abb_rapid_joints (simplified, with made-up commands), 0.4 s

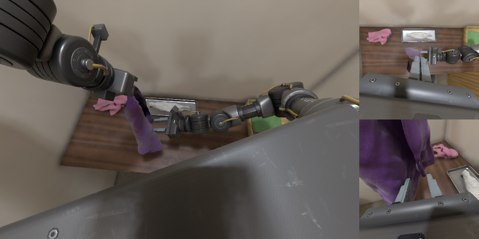R joints 40 37 -98 106 12 -15 45, 433 -23 172, 44 80 -41, 88 -48 -1, 38. L joints 120 11 -102 135 -63 -11 -4, 422 17 470, 37 -30 -88, -63 -78 0, 2. Torso joints 945. Base. Camera 110 -22 821, 43 -16 -89, -34 -94 0
T_ROB_R: MoveAbsJ [39.8,37.3,-97.8,106.2,12.3,-15.3,44.5], v10, fine, tool0;
T_ROB_R: g_MoveTo 37.9;
T_ROB_L: MoveAbsJ [120.1,10.6,-101.9,134.6,-62.6,-11.5,-4.0], v10, fine, tool0;
T_ROB_L: g_MoveTo 1.8;
Set_torso [944.9];
Set_base [0.0,0.0,0.0];

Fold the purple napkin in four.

T_ROB_L: MoveAbsJ [120.1,10.5,-101.9,134.6,-62.6,-11.5,-3.9], v10, fine, tool0;
T_ROB_L: g_MoveTo 2.8;
